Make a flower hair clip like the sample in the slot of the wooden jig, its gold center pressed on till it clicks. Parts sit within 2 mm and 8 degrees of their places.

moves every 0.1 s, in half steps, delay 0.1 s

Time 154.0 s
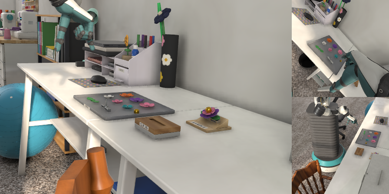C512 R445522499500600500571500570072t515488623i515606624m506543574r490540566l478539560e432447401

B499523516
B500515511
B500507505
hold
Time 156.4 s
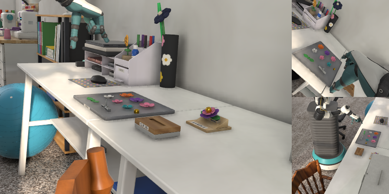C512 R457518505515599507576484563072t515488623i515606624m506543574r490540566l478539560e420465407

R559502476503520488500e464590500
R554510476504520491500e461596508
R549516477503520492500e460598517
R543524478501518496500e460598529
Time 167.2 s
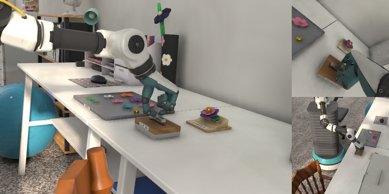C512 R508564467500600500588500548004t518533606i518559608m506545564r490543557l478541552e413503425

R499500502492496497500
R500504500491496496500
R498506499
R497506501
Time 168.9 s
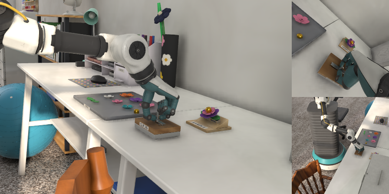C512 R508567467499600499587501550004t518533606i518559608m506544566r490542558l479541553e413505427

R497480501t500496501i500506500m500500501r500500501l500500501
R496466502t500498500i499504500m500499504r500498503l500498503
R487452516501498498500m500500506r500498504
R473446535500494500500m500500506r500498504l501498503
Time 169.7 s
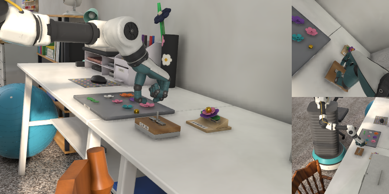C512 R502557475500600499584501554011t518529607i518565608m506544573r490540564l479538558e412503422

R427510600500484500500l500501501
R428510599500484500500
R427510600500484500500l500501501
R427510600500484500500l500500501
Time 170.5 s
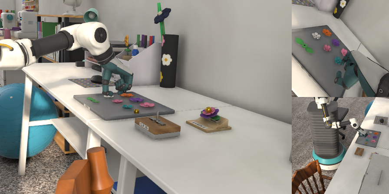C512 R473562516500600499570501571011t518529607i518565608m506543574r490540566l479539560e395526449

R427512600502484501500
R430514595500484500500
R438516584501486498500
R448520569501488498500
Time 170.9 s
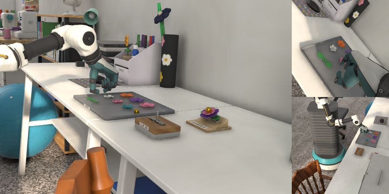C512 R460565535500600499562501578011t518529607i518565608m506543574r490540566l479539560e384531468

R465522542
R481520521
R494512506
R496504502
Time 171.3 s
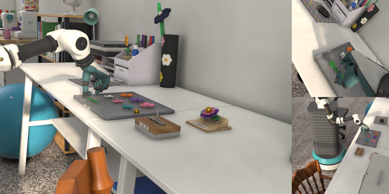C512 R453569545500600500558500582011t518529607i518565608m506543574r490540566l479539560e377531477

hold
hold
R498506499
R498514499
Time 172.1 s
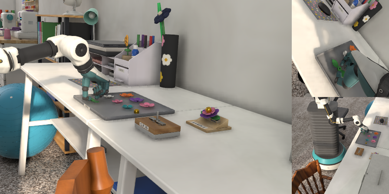C512 R452574545500600500558500582011t518529607i518565608m506543574r490540566l479539560e376531477

hold
hold
Rt500505499i501495500
hold
Ri500495500
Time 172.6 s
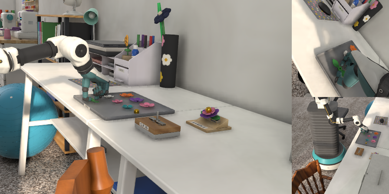C512 R452574545500600500558500582007t518531606i518562608m506543574r490540566l479539560e376531477

Ri500495500
Rt499501500i500495500
Rt500498500i500499500
Rt500501499i500498498m500500499r500501499l500500499
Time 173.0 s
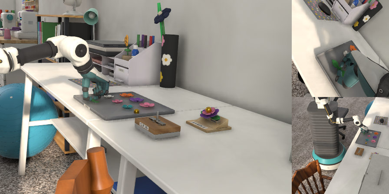C512 R452574545500600500558500582004t517532607i518558609m506543574r490540566l479539560e376531477

R500498500t501503498i501498498m500500497r500500498l501500497
R500496500t500504498i501496498r500500497
R500484500t500504499i501494498m500500497r500500497l501500497
R501470496t500504498i501493497m500500497r500500497
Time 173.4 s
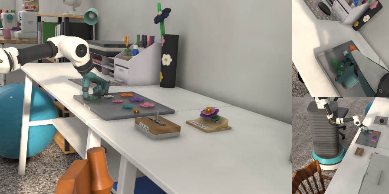C512 R452574545500600500558500582003t518533606i519559608m506544571r491540563l479539557e377531477

R514458478t500506497m500500497r500500497l500500498
R530456455i501492496m500500497r499500497l500500498
R548462431500502500500
R559468414500504500500m500500497r500501498l500501498
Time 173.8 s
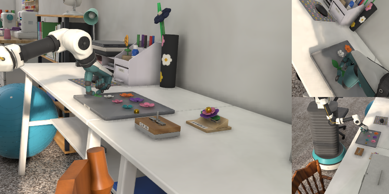C512 R455568541500600500558500582003t518533607i518558608m506544567r490540560l479539554e380531473

R565476404
R565478404500504500500
R567480405m500501498r499501498l500501499
R566480407500504500500
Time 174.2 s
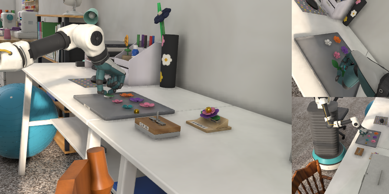C512 R468563523500600500560500580003t518533607i518558609m506544565r491541558l479540553e392528455

R567480405500504500500
R565482404500504500500r500502499l500501499
R567482405500504500500
R566482407500504500500
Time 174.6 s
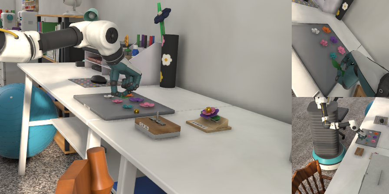C512 R483560503500600500562500579004t518533607i518558609m506545563r490542556l478542551e404517437

R567480405500504500500
R564480406500504500500
R567482405
R566484407498504499500
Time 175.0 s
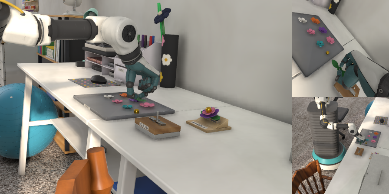C512 R496557484499600500564500577004t518533607i518558609m506545563r490543556l478542551e412504424

R559490417
R548498431501504498500
R529508457
R514512475
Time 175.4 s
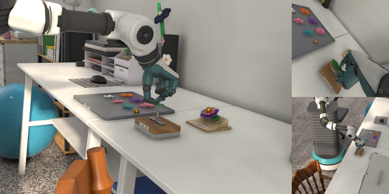C512 R507556469500600500566500576004t518533607i518558609m506545563r490543556l478542551e417496422

hold
R498502499
hold
hold
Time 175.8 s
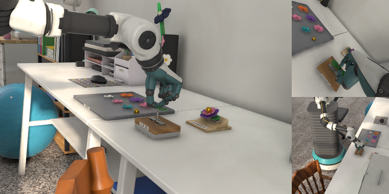C512 R508558467500600500566500575004t518533607i518558609m506545563r490543556l478542551e418496423

hold
R497498501499502502500
R498500503499504504500
R498504503501504506500
R496506502
R497508501
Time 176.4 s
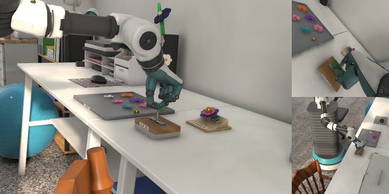C512 R508559467498600500567501574004t518533607i518558609m506545563r490543556l478542551e418497425

R497508501
R497508501
R497508501
R497508501
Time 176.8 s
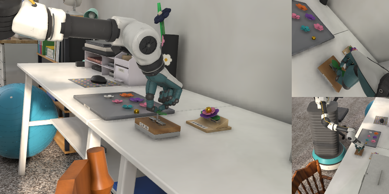C512 R508561467497600501567501574004t518533607i518558609m506545563r490543556l478542551e418498427

R497508501
R497506501
R497506501
R497508501
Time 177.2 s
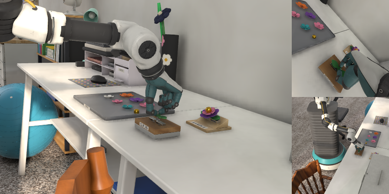C512 R508564468497600501567501574004t518533607i518558609m506545563r490543556l478542551e418500428

R497508501
R497506501
hold
hold
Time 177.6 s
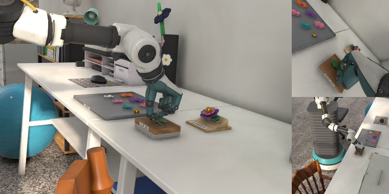C512 R508566468497600501567501574004t518533607i518558609m506545563r490543556l478542551e418501429

hold
Rt500503498i501496498
R497494501t500499500i500499500
Rt500498500i500502500
R497490501t500495502i499505500
R497480501t499490500i498512500m500499503r500499502l500499501
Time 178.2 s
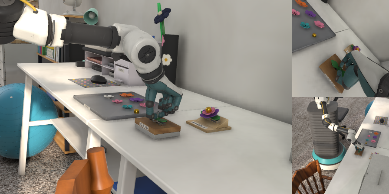C512 R508566468497600501567501574005t518532607i518558609m506545563r490543556l478542551e418501429

R495466504t497484503i497521502m500500506r500497503l500500503
R492456523t498488502m500500506r500498506l500499503
R487454549t499492501i499509501m500500506r500499504l501498506
R480466582500502500500m500499505
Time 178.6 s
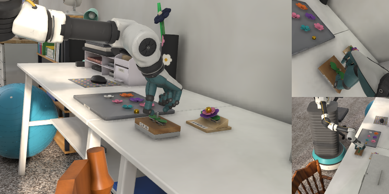C512 R508561469497600500567501574030t515517610i515578610m506544568r490540559l478541554e418499427

R474486605498502499500r500500502l500500503
R473502618m500500502r500500502l500500502
R473508621r500500502
R474510619501502498500r500500502
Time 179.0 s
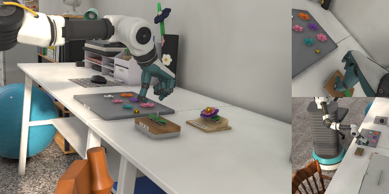C512 R504558487498600500568502573033t516514609i515580610m506543573r490540563l478540558e417506436

R474510617r500500502
R473510618r500500502
R473510618499500497500
R471510620
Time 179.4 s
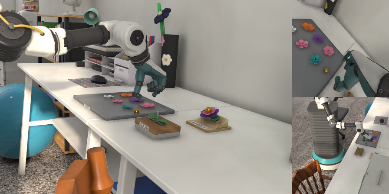C512 R500561510498600500569501573034t516514609i515580610m506544574r490540566l478539559e413514455

R473512618499502497500
R474512617
R473514611
R475516601
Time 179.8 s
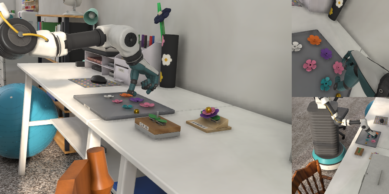C512 R495563533499600500569501572034t516514609i515580610m506544574r490540566l478539559e409516476

R481520581
R488522552
R492520526
R495512508
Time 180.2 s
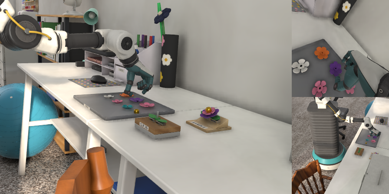C512 R491568549499600500569501572034t516514609i515580610m506544574r490540566l478539559e407513491

R497502501499502497500
hold
hold
hold
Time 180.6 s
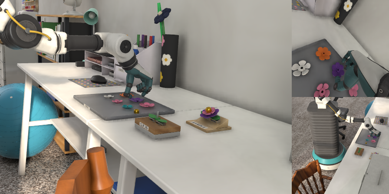C512 R491570550500600500570500572034t516514609i515580610m506544574r490540566l478539559e407512492

R498504499
R497510498
R497514498
R497512501
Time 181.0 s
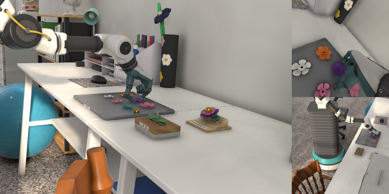C512 R491571550500600500570500572034t516514609i515580610m506544574r490540566l478539559e407512492

R497508501
hold
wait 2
Rt501505497i501495497
hold
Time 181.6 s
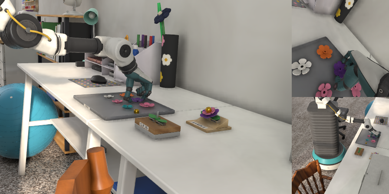C512 R491573550500600500570500572034t516514609i515580610m506544574r490540566l478539559e407512493

hold
Rt500503499i500500499
Rt500505499i500497499m500500499r500500499l501500499
Rt500505499m500500497r500500497l501500498
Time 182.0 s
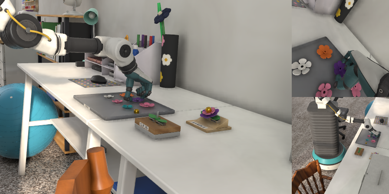C512 R491573550500600500570500572028t517518606i516577608m506544574r490540566l478539559e407512493

R498488499l501500497
R498476499m500500497r500500497
R501462484m500500497r500500497l500500498
R506454458500502500500i501496499m500500497l500501498
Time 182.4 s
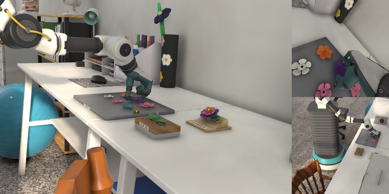C512 R491572550500600500570500572026t516519606i516577608m506544571r490540563l479539557e407512492

R511456428500506500500
R517462406500510500500r500501499
R520470389500512500500
R522476383502514501500
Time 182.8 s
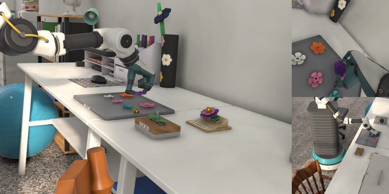C512 R493565541501600500572500570026t516519606i516577608m506544568r490540561l479540555e407516482

R521478384501514503500
R521478384499514502500
R521478387500514500500
R521480384500514500500
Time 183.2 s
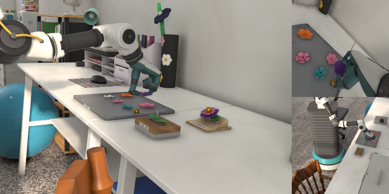C512 R498561516500600500578500562026t516519606i516577608m506544568r490541560l479540555e410518462

R522478383500514500500
R521478384500512500500
R521480384500512500500
R520482386500514500500
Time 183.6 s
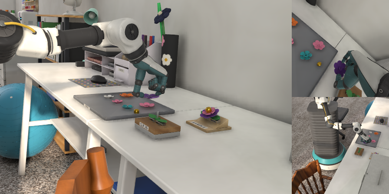C512 R502557494500600500584500555026t516519606i516577608m506544568r490541560l479540555e412512441

R520484393498514499500
R518492407498512499500
R512502431
R506510458
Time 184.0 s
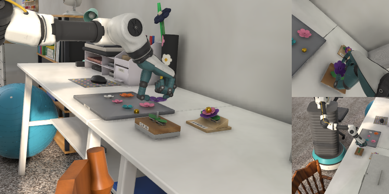C512 R507555473500600500588500547026t516519606i516577608m506544568r490541560l479540555e414502424

R500510481
R499506494
hold
hold
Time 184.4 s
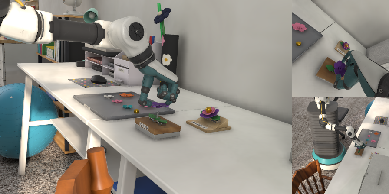C512 R508557467500600500589500546026t516519606i516577608m506544568r490541560l479540555e414500421

hold
hold
R496500499503500499500
R493504500506498499500
R494508498
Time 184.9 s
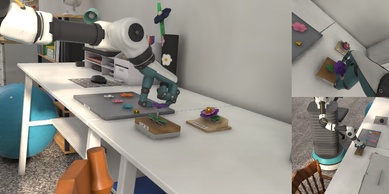C512 R508558467500600500589500546026t516519606i516577608m506544568r490541560l479540555e414500421

R496508499
R497510501501500498500
R497508501
R497510501
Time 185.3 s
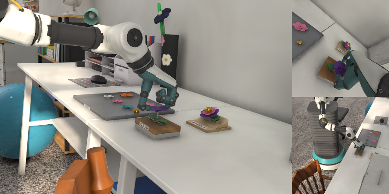C512 R507560467501600502588498547026t516519606i516577608m506544568r490541560l479540555e413500421

R497508501
R497508501
R498506499
R497508501
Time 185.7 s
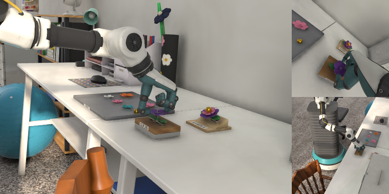C512 R507563467501600503588498547026t516519606i516577608m506544568r490541560l479540555e412502422

R499508502
hold
hold
hold
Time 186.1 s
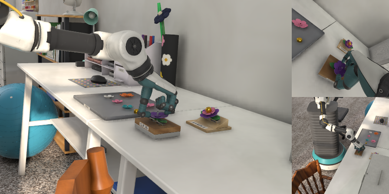C512 R507564467501600503588498547026t516519606i516577608m506544568r490541560l479540555e412503423

hold
Rt500502500i500497499
Rt500501500i500499500
R497494501t499499500i500501500
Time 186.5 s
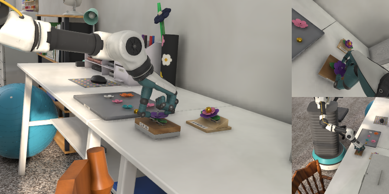C512 R507564467501600503588498547026t516519606i516577608m506544568r490541560l479540555e412503423

R497490501t499497501i499503503
R497480501
R494470506t500497501i500501500m500500501r500500501l500500501
R485462526500502500500t500498501m500500504r500500502l500500502
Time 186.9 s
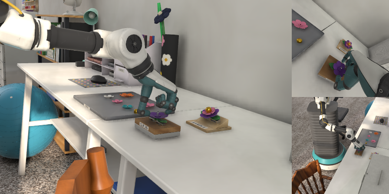C512 R507562467501600502588498547031t515516607i515580610m506544568r490541560l479540555e412502422

R474464550500506500500m500500505r500499503l500500503
R464478577499514502500m500500504r500499503l500500502
R456492596499520502500r500500502l500500502
R451504607499522502500m500500501r500500502
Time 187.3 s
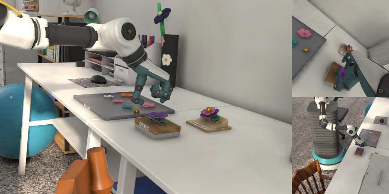C512 R502558477501600502591498542032t516515608i516579609m506543573r490540564l478540557e411504423

R451508607498522499500m500500501l500499501
R451510604498522499500
R451510604500522500500l501499501
R451510604499522502500
